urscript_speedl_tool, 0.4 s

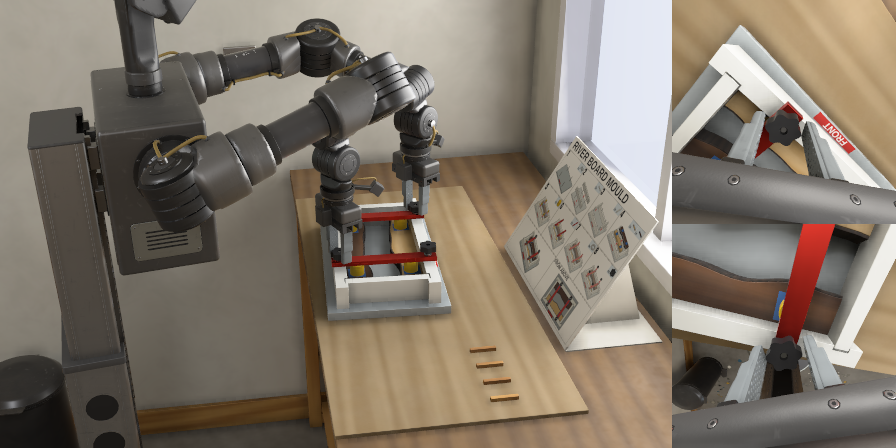R -26 917 1672, 0 100 0, 51 0 -86, 42. L 147 916 1881, 0 100 0, 59 0 -81, 42. Base. Camera 1904, -2 45 89, 100 4 0

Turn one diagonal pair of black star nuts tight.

speedl(in_tool([0.000, 0.000, 0.000, 0.00, 0.00, -2.19]), a=5) # right
rq_move(157) # right
speedl(in_tool([0.000, 0.000, 0.001, 0.00, 0.00, -2.18]), a=5) # left
rq_move(157) # left
set_base([0.000, 0.000, 0.000])
